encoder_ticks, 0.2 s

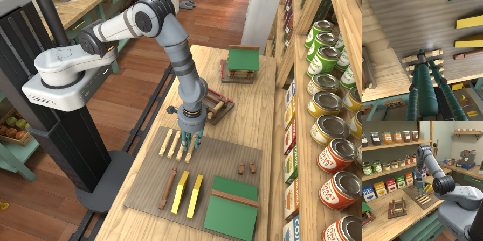R joints -40 54 53 103 -7 27 -52, 544 11 49, 0 0 -100, 51 -86 0, 38. Torso joints 843. Base. Camera 668 -496 814, -20 61 -76, 95 30 -1
1589,2665,2653,3225,1969,2358,1462,38,843,0,0,2048

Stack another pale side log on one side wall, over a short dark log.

1589,2665,2677,3218,1975,2338,1467,38,843,0,0,2048
